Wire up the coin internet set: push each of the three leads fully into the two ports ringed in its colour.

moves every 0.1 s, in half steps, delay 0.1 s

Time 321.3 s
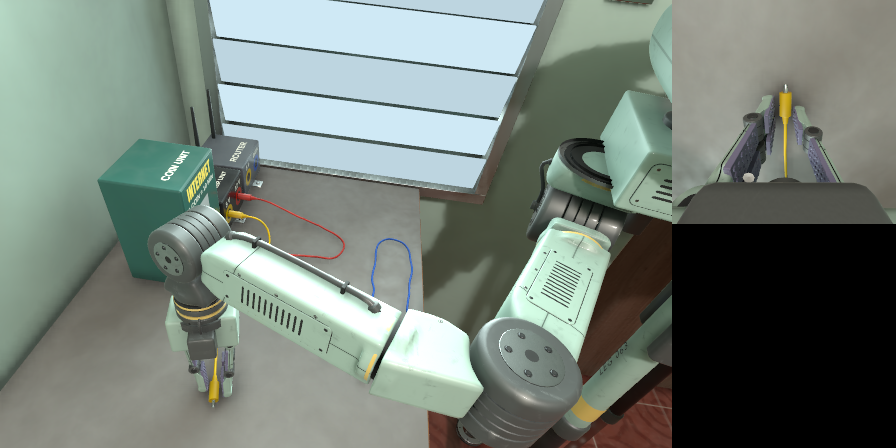C541 R466644326502599488401500483017e548589299

hold
hold
hold
hold
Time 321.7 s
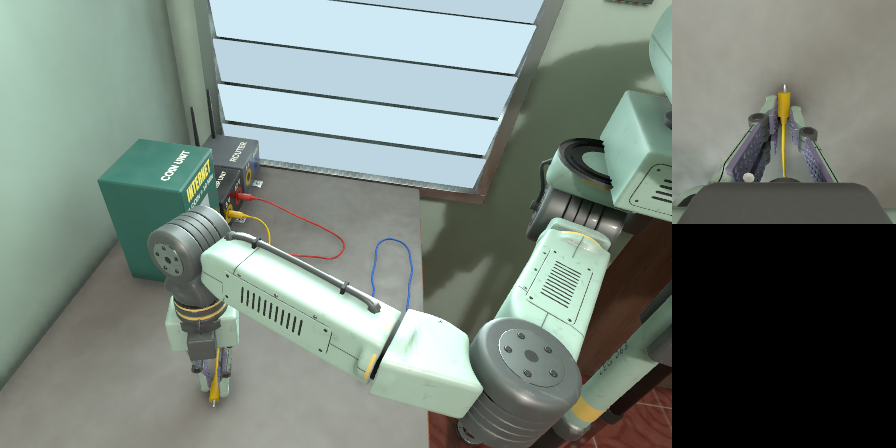C541 R466644326502599487401500483013e548589299

hold
hold
hold
R500488500e498484502
R500472502500502500500
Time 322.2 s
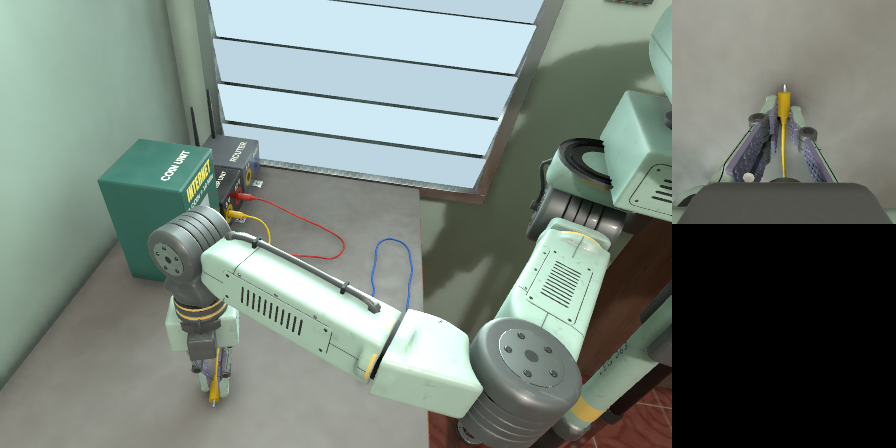C541 R466644326502599487401500483013e548589299

R506450519501512504500
R512436541503524507500
R519434570505530513500
R526436593506534519500e521480490
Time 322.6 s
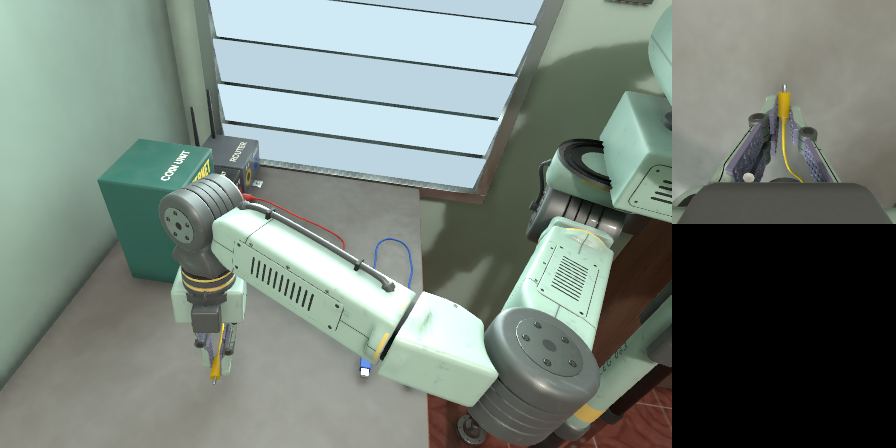C541 R467633331496599488400496494013e549584298

R529444611504538524500e517480493
R529448613504538524500e508484499
R526458615502542520500e495488505
R524464620499550516500e480492514
